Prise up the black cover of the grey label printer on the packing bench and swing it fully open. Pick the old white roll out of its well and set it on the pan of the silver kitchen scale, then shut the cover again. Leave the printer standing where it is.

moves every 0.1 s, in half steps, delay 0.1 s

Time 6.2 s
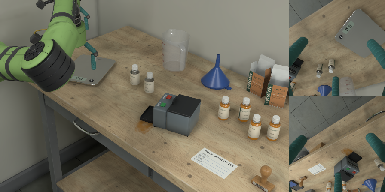C532 R455645510500600500429500571102e455602442 L438654598500600500429500570102e374608622

hold
R504500501
R514502504504504499500
R531506506511510499500
R555512511517516498500
R575520514521520499500e516578494
R590530520521524499500
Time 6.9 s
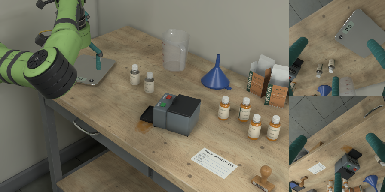C532 R460646512501600505433496574102e457608441 L438654598500600500429500570102e374608622

R595542525521526499500e522598512
R593554533518526501500e530610529
R584562541514522502500e530612541
R574562547510518501500e529596553
R559558549506514500500e524578556
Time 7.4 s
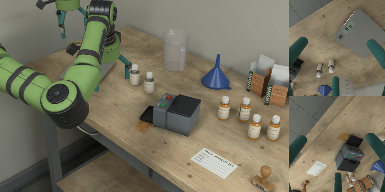C532 R480656518501598521448483584102e462631445 L438654598500600500429500570102e374608622

R542548544502512501500e520560551
R526534534e514542541
R513520520e508524525
R506508510e504506509
hold
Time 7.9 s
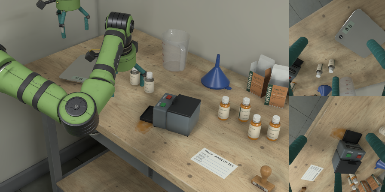C532 R489666527502597523455481587102e466644456 L438654598500600500429500570102e374608622

hold
hold
R526512519493510496500e513506528 L467500501
R556522540486520492500e527508561 L429500502
R577532560480528489500e538500591 L398500504
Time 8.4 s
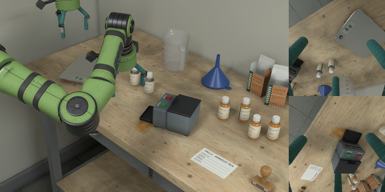C532 R491667528503598522456482588102e467644457 L437654597500600500429500570102e373608623

R585532570477532486500e538488599 L385500504
R589534571475534485500e535478609 L377500502
R592534568476534483500e529478617 L378500500
R589534563477532484500e518482617 L387500499
R578530556481528485500e508490610 L401500500
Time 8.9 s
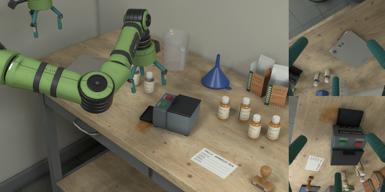C532 R510675543515599502478502598102e475642481 L412654598501600500429500570102e353608634

R552518537487518488500 L434500501
R524508519 L469500500
hold
hold
hold
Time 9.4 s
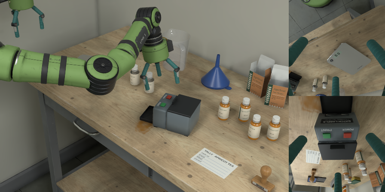C532 R520678551522597489492513599102e476640496 L398654598501600500429500570102e342608638

hold
hold
L499500502
L499500502
hold
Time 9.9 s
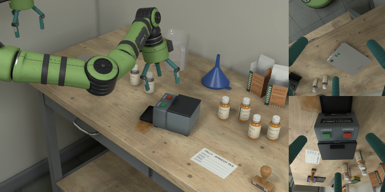C532 R520678551522597490492512599102e476640496 L398654598500600500429500570102e343608638

hold
hold
R526510488500502500480
R552520477500502500463
R571530467
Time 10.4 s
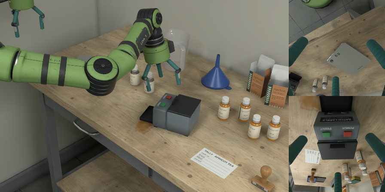C532 R522679549522597490492512599096e476640496 L398654598500600500429500570102e342608638

R568536469
R549542478
R528542487
R512530495
hold
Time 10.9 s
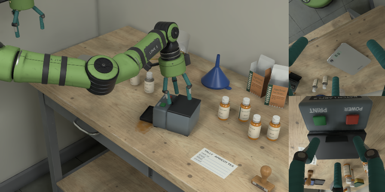C532 R534688544522597490493512599065e475641498 L398654598500600500429500570102e342608638

hold
hold
hold
R501500502500500500482
hold
hold
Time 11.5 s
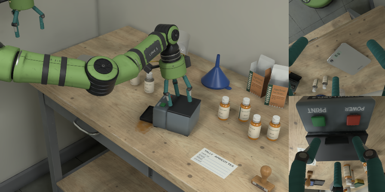C532 R534689544522597490492512599054e475641498 L398654598500600500429500570102e342608638

hold
R502498501
R502494501
R504486499
R507476498
R511468497
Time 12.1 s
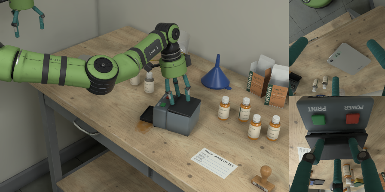C532 R535687544522597489492512599048e475641499 L398654598500600500429500570102e342608638

R516464494
R523460492
R528462487
R533464486
R535470485
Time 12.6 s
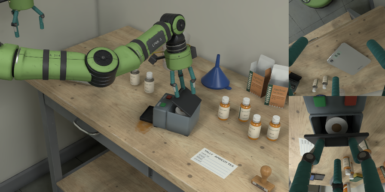C532 R539679542522597490492512599048e476636501 L398654598500600500429500570102e342608638

R538476483
R535484485
R528490489
R518496494
hold
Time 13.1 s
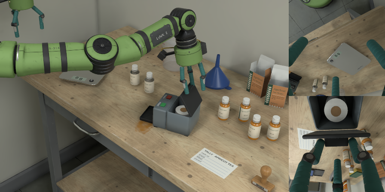C532 R546674539522597490492512599048e476629506 L398654598500600500429500570102e342608638

hold
hold
R502502501500500500509
hold
hold
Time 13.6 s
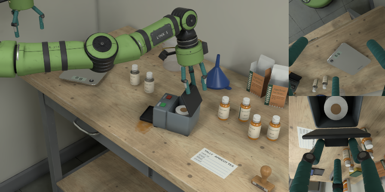C532 R546674538522597490492512599052e475629508 L398654598500600500429500570102e342608638

hold
R498496499
R494476500502500501500
R484458504503500503500
R457464515514500510500
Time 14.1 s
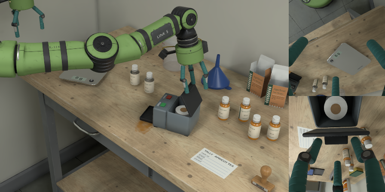C532 R546672539522597490492512599057e476628507 L398654598500600500429500570102e342608638

R424484527524498517500
R403504530532498521500e505546410
R403514528533498523500 L501500498
R431540517522498518500
R469560506511498511500
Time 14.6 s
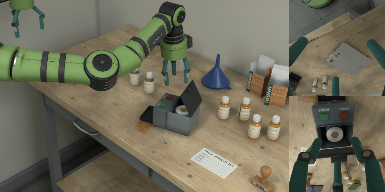C532 R529670544509599510491491599057e477634493 L398654598500600500429500570102e342609638

R512552493
R542526482
R557502474
R560494470
R560496470
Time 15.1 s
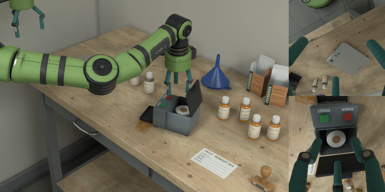C532 R534677541506599512491488599057e476637492 L398654598500600500429500570102e342609638

R554500475
R538502483
R516500494501504498500
R501506502500516500500
R494514507501528502500
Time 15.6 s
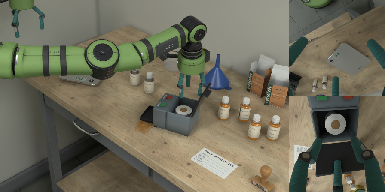C532 R542677538506599513492488599057e477630501 L398654598500600500429500570102e342609638

R491522512503536505500
R488524513503540505500
R488524515503542505500
R486522515503542505500
R486522515503542505500
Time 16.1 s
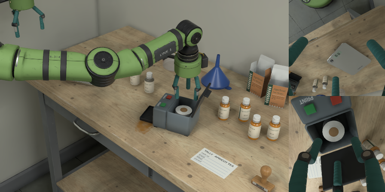C532 R540681540506599513522486597057e476635499 L398654598500600500429500570102e342609638

R486520513503538505500
R492514508501526504500
hold
hold
hold
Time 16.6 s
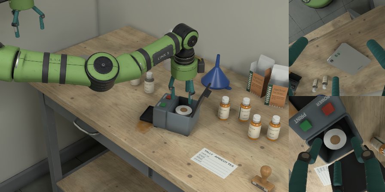C532 R538685542506599512542486590057e476638498 L398654598500600500429500570102e342609638

R504516499500498500482
R511530499500500500465
R516542500500500500500
R516542500
R510540501
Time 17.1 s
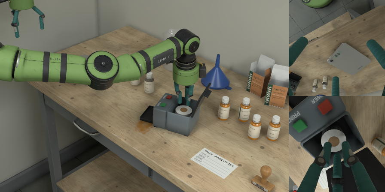C532 R540690542506599513542486590022e475639501 L398654598500600500429500570102e342609638

R504534499
R501526498
R500518500
R495510503
R490506508
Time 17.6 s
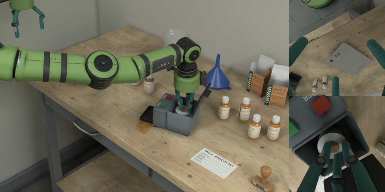C532 R540696542506599513542486590022e475640503 L398654598500600500429500570102e342609638

R485506508
R483506508
hold
R493504502
R502498501
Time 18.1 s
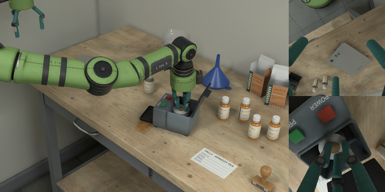C532 R538696543506599512542486590022e475643500 L398654598500600500429500570102e342609638

R507490498500498500500
R505490497501486498500
R501492496499472498500
R497498497497462495500
R494498498497460495500
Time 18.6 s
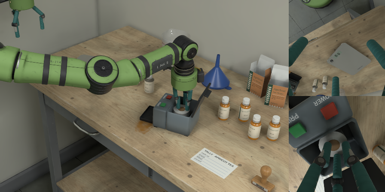C532 R538694543506599513532486594022e475642500 L398654598500600500429500570102e342609638

R494500498497460495500
R496500499497460495523
R496500499497460495500e501494488
R496500499499462496539
R496500499499474498500
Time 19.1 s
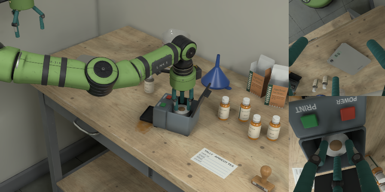C532 R537694543506599512500488599046e475642498 L398654598500600500429500570102e342609638

hold
R499500502500496500500
hold
hold
R500500500
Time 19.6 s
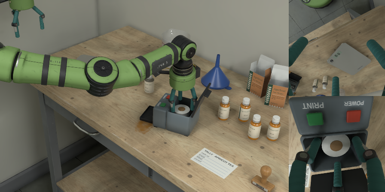C532 R537694543506599513491488599061e475642497 L398654598500600500429500570102e342609638

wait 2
R500506500
R501512502
R501526502
R502534501
R501532498
R500520500
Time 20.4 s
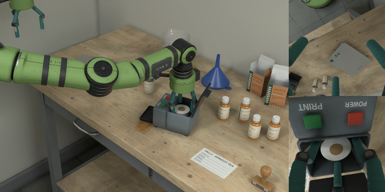C532 R537698543505599513491488599061e475643499 L398654598500600500429500570102e342609638

hold
hold
hold
R501502498500500500488
hold
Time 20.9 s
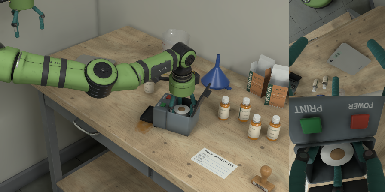C532 R537701543506599513491488599061e475644499 L398654598500600500429500570102e342609638

hold
hold
R502488499
R504468499500500500492
R506438500
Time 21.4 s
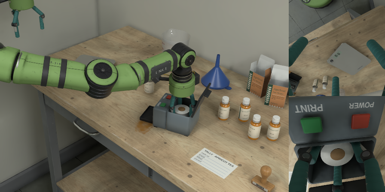C532 R537700543506599512491488599056e475643498 L398654598500600500429500570102e342609638

R504412499
R502400499
R501400498
R500424500
R502458501
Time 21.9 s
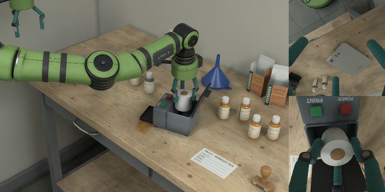C532 R538682543506599513491488599056e476636498 L398654598500600500429500570102e342609638

hold
hold
R500500500
hold
hold
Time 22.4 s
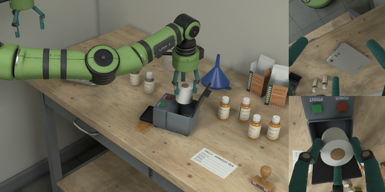C532 R538677543506599513491488599056e476633499 L398654598500600500429500570102e342609638

R478486519
R458472542
R434468567
R421474578
R413486586e496514515
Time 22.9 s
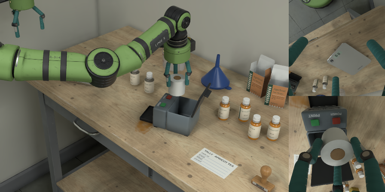C532 R530673551506599513491488599056e476635498 L398654598500600500429500570102e342609638

R412494588
R410500588
R412500590
R412498590
R412500590
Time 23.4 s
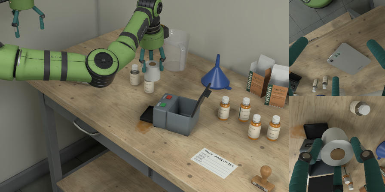C532 R508672573506599513491488599056e474639507 L398654598500600500429500570102e342608638

R410500590
R410500588
R412500588
R412500588
R412500590e468490574
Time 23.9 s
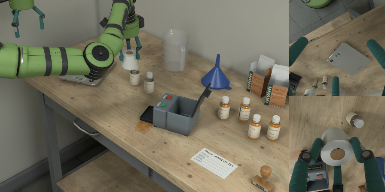C532 R489672591506599512491488599056e470641519 L398654598500600500429500570102e342608638

R412498590
R412498590
R410498588
R410498588
R412502588
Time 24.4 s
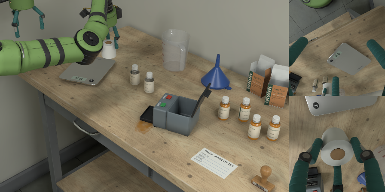C532 R469672611506599512491488599056e460639537 L398654598500600500429500570102e342608638

R412510588
R416524583
R430554568502500501500
R449582551
R471602532
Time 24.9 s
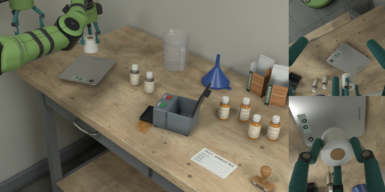C532 R450678629506599512491488599056e443635553 L398654598500600500429500570102e342608638

R485602517
R494584507
R498562501
R500540500500500500500
R500524500
